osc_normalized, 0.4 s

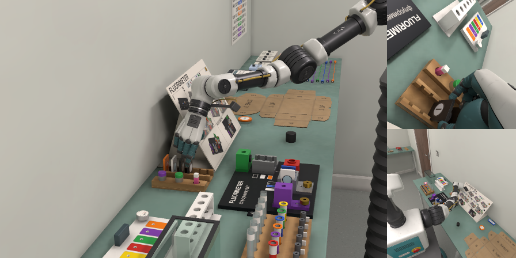R 521 -631 51, -4 -25 -97, 98 20 -9, 23, tips 15 20 124, 15 72 125, 7 44 74, -10 40 66, -22 39 59. Base. Camera 1820 38 670, -84 -42 -34, -44 90 -3

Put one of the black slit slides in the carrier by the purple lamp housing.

[0.001, 0.003, 0.047, 0.000, 0.000, 0.000, 0.85, 0.006, 0.043, -0.008, 0.002, -0.043, -0.008, 0.000, 0.000, -0.032, 0.001, 0.000, -0.030, 0.006, 0.010, -0.025, 0.000, 0.000, 0.000]
